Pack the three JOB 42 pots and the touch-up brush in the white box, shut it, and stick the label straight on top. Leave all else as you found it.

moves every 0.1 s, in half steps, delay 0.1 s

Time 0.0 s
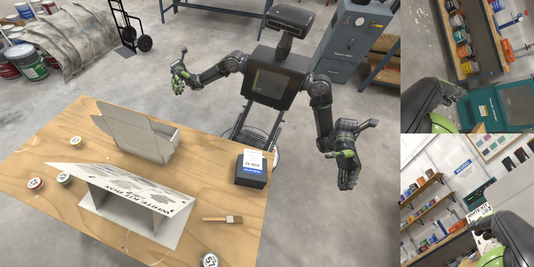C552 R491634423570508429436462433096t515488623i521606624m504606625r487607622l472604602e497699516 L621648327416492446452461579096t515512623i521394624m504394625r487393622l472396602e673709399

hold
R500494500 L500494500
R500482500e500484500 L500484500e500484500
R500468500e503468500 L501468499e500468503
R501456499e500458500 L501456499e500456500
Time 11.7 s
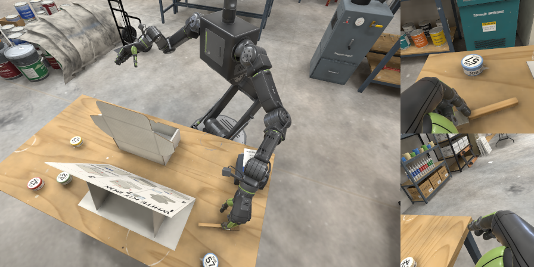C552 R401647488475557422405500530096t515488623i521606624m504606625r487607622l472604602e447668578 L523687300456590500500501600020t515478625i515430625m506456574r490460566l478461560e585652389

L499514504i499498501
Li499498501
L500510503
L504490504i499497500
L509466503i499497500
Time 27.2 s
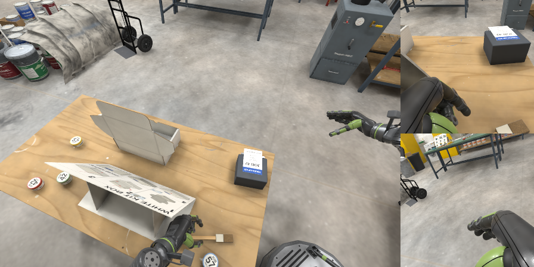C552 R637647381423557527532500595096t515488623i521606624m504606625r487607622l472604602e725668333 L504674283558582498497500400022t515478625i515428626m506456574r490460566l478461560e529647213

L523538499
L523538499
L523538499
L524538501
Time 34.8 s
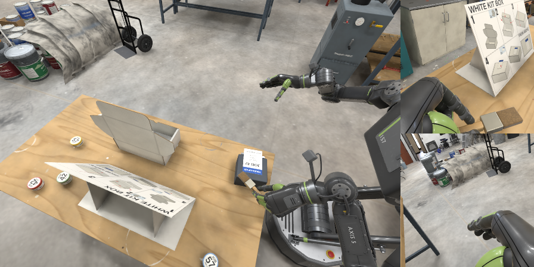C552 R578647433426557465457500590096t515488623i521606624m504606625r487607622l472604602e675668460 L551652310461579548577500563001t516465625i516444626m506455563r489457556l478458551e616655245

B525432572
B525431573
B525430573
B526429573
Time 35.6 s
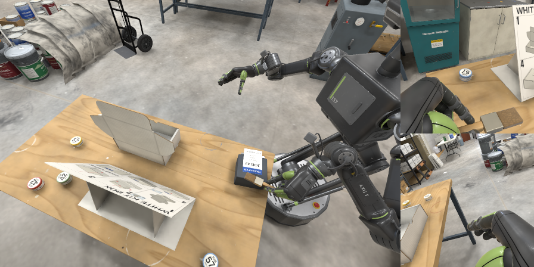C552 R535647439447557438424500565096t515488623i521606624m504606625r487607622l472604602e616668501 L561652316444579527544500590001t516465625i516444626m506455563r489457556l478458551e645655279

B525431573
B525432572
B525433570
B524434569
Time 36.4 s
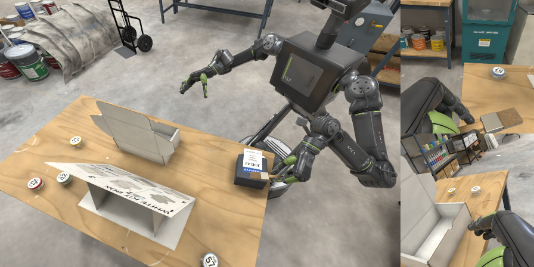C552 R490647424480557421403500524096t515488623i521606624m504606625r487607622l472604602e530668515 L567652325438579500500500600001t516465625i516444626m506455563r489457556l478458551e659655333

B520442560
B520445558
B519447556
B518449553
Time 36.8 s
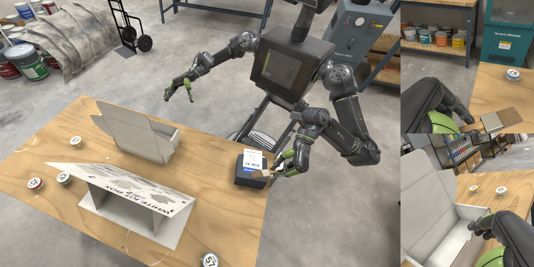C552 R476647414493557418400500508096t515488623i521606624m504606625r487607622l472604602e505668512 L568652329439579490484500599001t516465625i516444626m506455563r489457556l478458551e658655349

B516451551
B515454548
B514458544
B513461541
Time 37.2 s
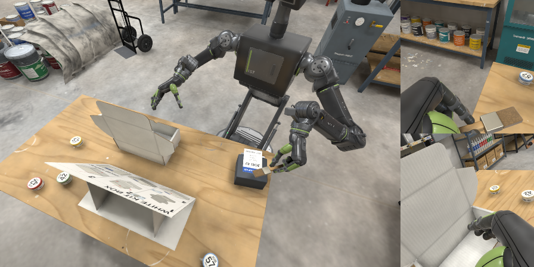C552 R464647403506557418400500493096t515488623i521606624m504606625r487607622l472604602e478668504 L569652333441579481469500595001t516465625i516444626m506455563r489457556l478458551e655655367

B512464538
B511466535
B510470531
B509473527
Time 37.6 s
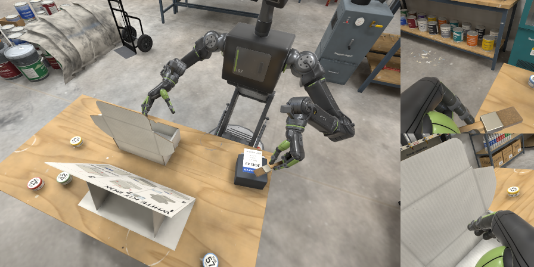C552 R457647393515557419402500482096t515488623i521606624m504606625r487607622l472604602e458668494 L569652335444579474458500591001t516465625i516444626m506455563r489457556l478458551e650655380

B507477524
B506481520
B505484516
B504487513
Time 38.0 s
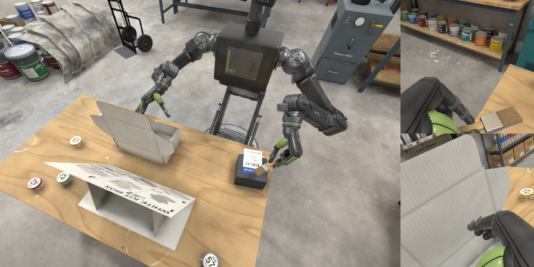C552 R453647386521557421403500474096t515488623i521606624m504606625r487607622l472604602e444668486 L569652337446579470452500588001t516465625i516444626m506455563r489457556l478458551e645655389

B502491509
B501496505
B500498502
B499495503
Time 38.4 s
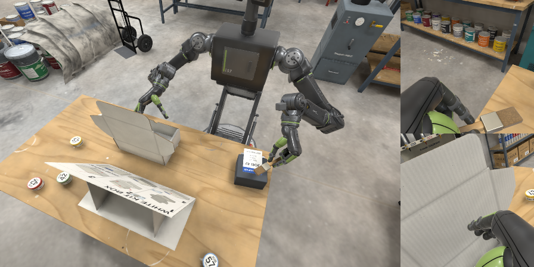C552 R452647385522557421404500473096t515488623i521606624m504606625r487607622l472604602e442668485 L569652338447579469450500587001t516465625i516444626m506455563r489457556l478458551e645655391

B497490505
B496483508
B494476512
B492470515
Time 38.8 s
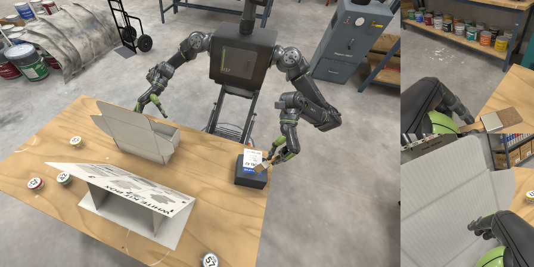C552 R449647386524558422405500470096t515488623i521606624m504606625r487607622l472604602e436668486 L567652342447579468448500585001t516465625i516444626m506455563r489457556l478458551e641655397

B491465518
B490460521
B489455523
B488450525
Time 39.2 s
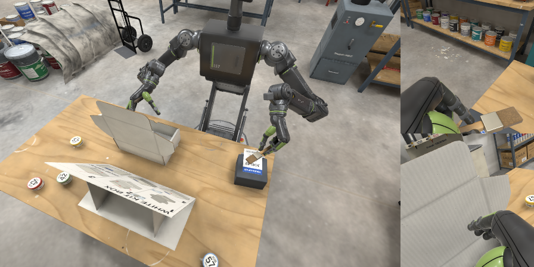C552 R442647390528557423406500465096t515488623i521606624m504606625r487607622l472604602e425668488 L562652352449579465443500582001t516465625i516444626m506455563r489457556l478458551e634655408

B487446528
B486442530
B485439531
B484436533
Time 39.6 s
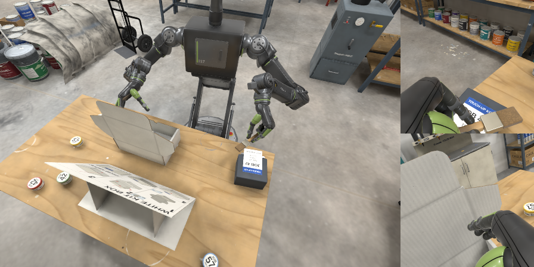C552 R428647395536557426410500456096t515488623i521606624m504606625r487607622l472604602e399668491 L550652369453579460436500576001t516465625i516444626m506455563r489457556l478458551e615655435

B484434534
B484433535
B484432535
B484431535
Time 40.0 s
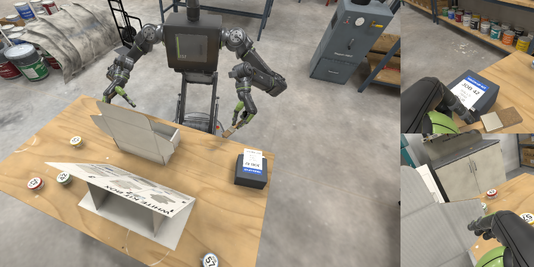C552 R414647398543557430415500448096t515488623i521606624m504606625r487607622l472604602e380668491 L539652384457579456429500570001t516465625i516444626m506455563r489457556l478458551e600655453

B483431535
B483431535
B484433535
B485435533
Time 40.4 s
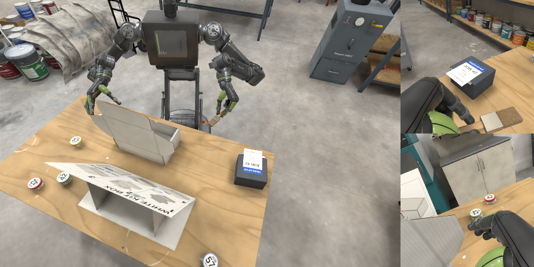C552 R395647401551557436422500438096t515488623i521606624m504606625r487607622l472604602e347668489 L521652402463579451421500561001t516465625i516444626m506455563r489457556l478458551e571655480

B485438532
B486441530
B487444529
B487448527
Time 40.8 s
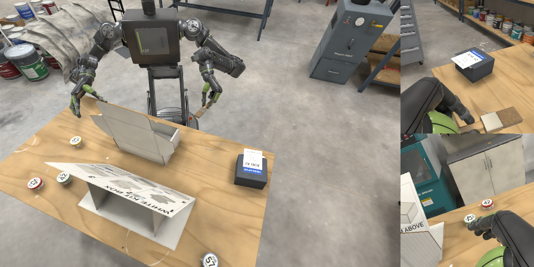C552 R383647401556557440427500431096t515488623i521606624m504606625r487607622l472604602e330668485 L508652413467579448416500554001t516465625i516444626m506455563r489457556l478458551e553655493

B488453524
B489457522
B490463519
B492468516
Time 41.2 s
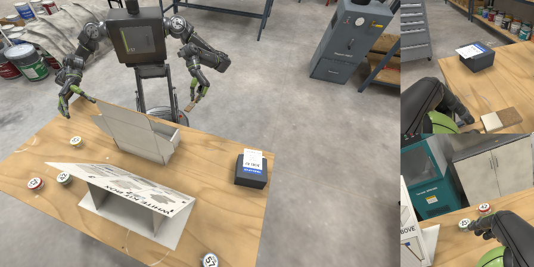C552 R371647400560557445432500426096t515488623i521606624m504606625r487607622l472604602e312668480 L495652422471579446412500548001t516465625i516444626m506455563r489457556l478458551e534655505

B494474513
B495480511
B496487507
B498493504
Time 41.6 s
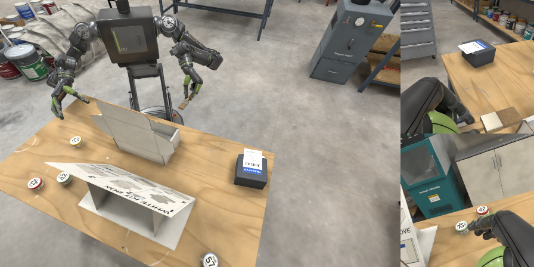C552 R366647400562557447435500424096t515488623i521606624m504606625r487607622l472604602e302668477 L489652425473579445410500544001t516465625i516444626m506455563r489457556l478458551e523655511

hold
hold
hold
hold
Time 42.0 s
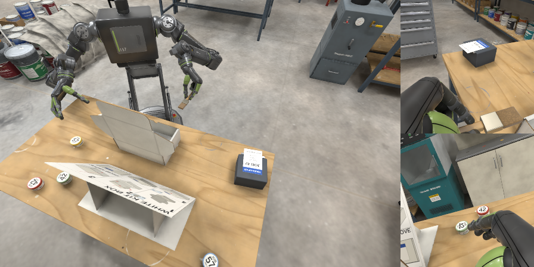C552 R366647400563557447436500423096t515488623i521606624m504606625r487607622l472604602e301668476 L489652426473579445410500544001t516465625i516444626m506455563r489457556l478458551e521655512

hold
Rm500499500
Ri498500500m500488501r500494501l500499501
Ri496500500m500457488r500467498l502482507
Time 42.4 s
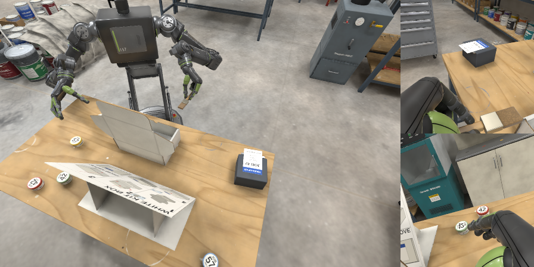C552 R366647400563557447436500423096t515488623i521606624m504605625r487606622l472604602e301668476 L488652426473579444410500544001t516465625i516444626m506455563r489457556l478458551e521655512

Ri495500500m501443464r502439474l505451500
Rm502459455r502447453l507439474
Ri498500500m502483468r504473453l505459452
Rm501496487r501494475l503486463
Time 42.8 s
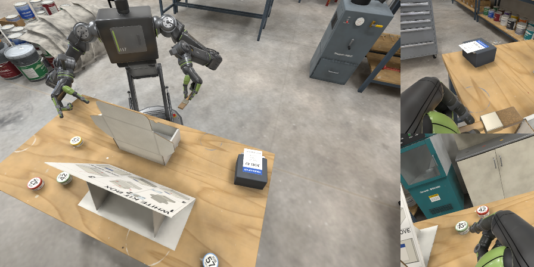C552 R366647400563557447436500424072t515488623i516604624m505546585r490542585l478543589e301668476 L489652426473579444410500544001t516465625i516444626m506455563r489457556l478458551e521655512

Rm500498493l500500482
Rr500500498
R493502490501502501500t500510501i500490501m500500497r500501496l501501497
R479512464503506503500t500512502i500489502
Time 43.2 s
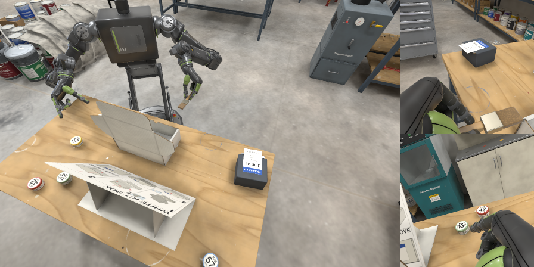C552 R365647399562558447435500424071t515488623i515605624m506543575r490540569l478538561e301668476 L489652426473579444410500544001t516465625i516444626m506455563r489457556l478458551e521655512

R465520440506510505500t500514501i500486501
R458524425507512507500t500503501i500496501r500500499
R455526419507514507500t500515501i500484501m500500498r500500497l500500498
R452528420507516507500t500502499i500498499m500499500r500500499l499500500
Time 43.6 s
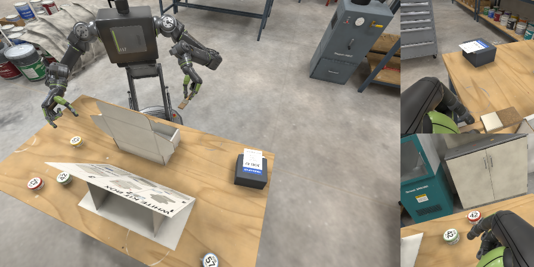C552 R356653383555564446429501430047t515504626i515588627m506544574r490540566l479539559e303666472 L488652426473579445410500544001t516465625i516444626m506455563r489457556l478458551e521655512

R452526420507516507500t500498499i500501499m500500501l500500501
R455526419507514507500t500498499i500504499m500500501r500500501e517482467
R453528418507514507500t500510500i500488500m500500499r500500499l501500499
R451528418507516507500t500502500i500499500m500500499r500500501l501500500
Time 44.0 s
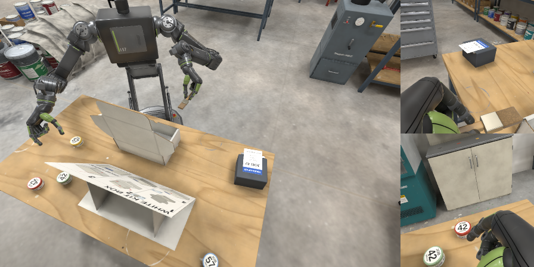C552 R347659367547569445423501437045t515505625i515587625m506543575r490540566l479539560e306664467 L488652426473579444410500544001t516465625i516444626m506455563r489457556l478458551e521655512

R452526420507516507500i500503500m500501500
R453526418507516507500m500500501r500500501l500500501
R456526421507514507500
R459522429506512508500
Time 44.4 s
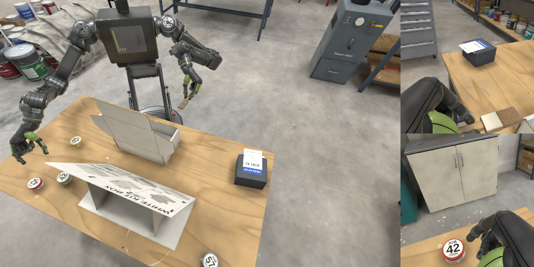C552 R336666348537575445416502446044t515506625i515587626m506544574r490540566l479539560e313660458 L488652426473579444410500544001t516465625i516444626m506455563r489457556l478458551e521655512

R470514450504510507500
R485504478
hold
hold
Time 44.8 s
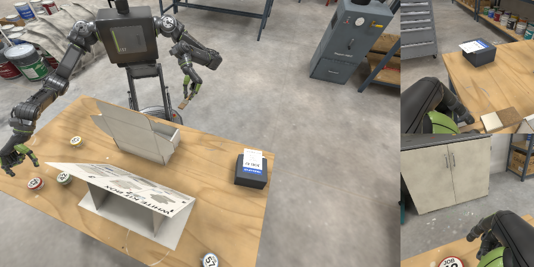C552 R330670339532578446413500450044t515506625i515587626m506543575r490540566l479539560e320654451 L488652426473579445410500544001t516465625i516444626m506455563r489457556l478458551e521655512

hold
R505520491
R509542481
R511548480
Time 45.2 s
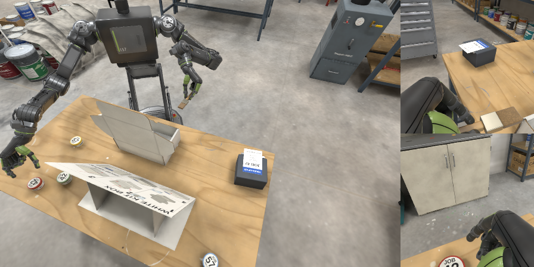C552 R331673338531578446413500450044t515506625i515587626m506543575r490540566l479539560e321654451 L488652426473579444410500544001t516465625i516444626m506455563r489457556l478458551e521655512

R509546481
R512546481
R509542481
R507524490
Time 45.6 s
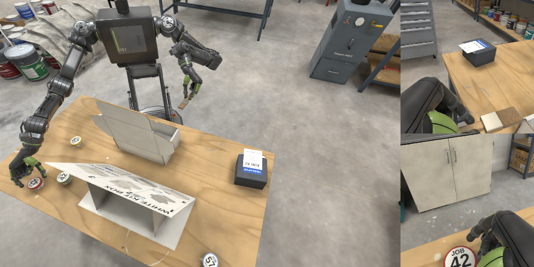C552 R333684333532578446413500450044t515506625i515587626m506543575r490540566l479539560e327655449 L488652426473579444410500544001t516465625i516444626m506455563r489457556l478458551e521655512

hold
hold
R497496503
hold
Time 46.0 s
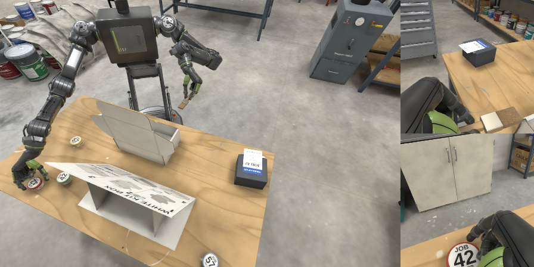C552 R334686332531578445413500450044t515506625i515587626m506543575r490540566l479539560e330655448 L488652426473579444410500544001t516465625i516444626m506455563r489457556l478458551e521655512

hold
Rt500510500i500489500
hold
Rt500510500i500489500
Rt500509500
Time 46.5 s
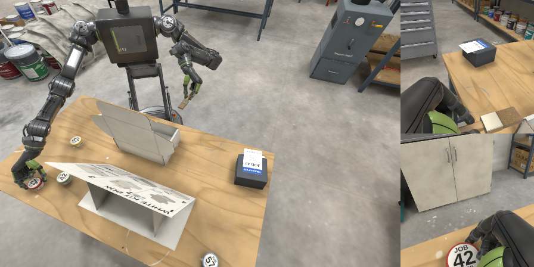C552 R334686332531578445413500450031t515514625i515577626m506543575r490540566l479539560e330654448 L489652426473579444410500544001t516465625i516444626m506455563r489457556l478458551e521655512

Rt500502499i500494499m500500499
Rt501512498i502484497m500500497r500500497l500500498
Rt502523495i503474493l501500497
Rt502527494i503473492m500500497r500500497 Lt501488496i503515494
Rt502530492i503471491m500500497r500500497l501501497
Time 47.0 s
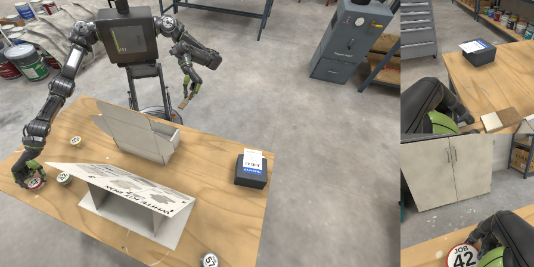C552 R334686332531578445413500450028t515515624i515574625m506543572r490540564l479539558e330654448 L488652426473579445410500544001t516465625i516444626m506455563r489457556l478458551e521655512

Rm500500497r500500497
Rm500500497r500500497l500500498
Rm500500497r500500497l500500498
hold
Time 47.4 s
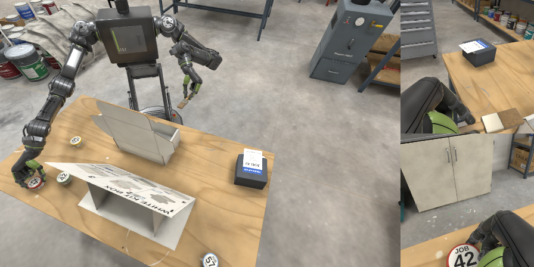C552 R334686332531578445413500450028t515516624i514574625m506543568r490540560l479540555e330654448 L488652426473579444410500544002t516466625i517445625m506455563r489457556l478458551e521655512

Rm500500497r500501497l500501498
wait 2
R500480503m500501498r499501499l500501499
R502448504
R513430521500496500500e475492504 Lt502486496i501513495
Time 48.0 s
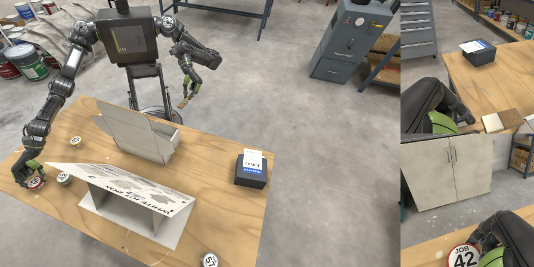C552 R334685332531578445413500450028t515516624i514574625m506544564r490541557l478541552e329654448 L488652426473579445410500544002t516466625i517445625m506455563r489457556l478458551e521655512

R536436547500486500500r500502499l500501499
R552456568500480500500
R561472579500478500500
R564480581501476499500
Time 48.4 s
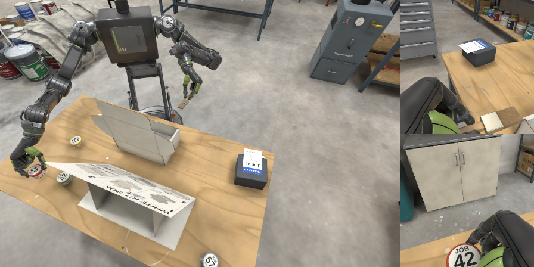C552 R343671343536577448419499442028t515516624i514574625m506544563r490543556l478542551e320659454 L488652426473579444410500544002t516466625i516445625m506455563r489457556l478458551e522655512

R565484580501474499500
R564484581500474500500e471518528
R564484581500476500500t501529493m500501500e474514525
R564484581501476499500
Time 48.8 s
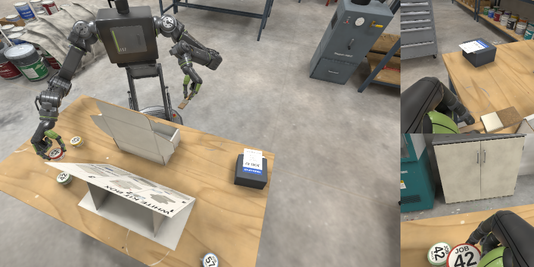C552 R355668358544578455429499429028t515516624i514574625m506544563r490543556l478542551e315663459 L489652426473579444410500544002t517466625i516445625m506455563r489457556l478458551e521655512

R565484580501474499500
R565484580501474499500
R565484580501476499500
R563484579500476500500
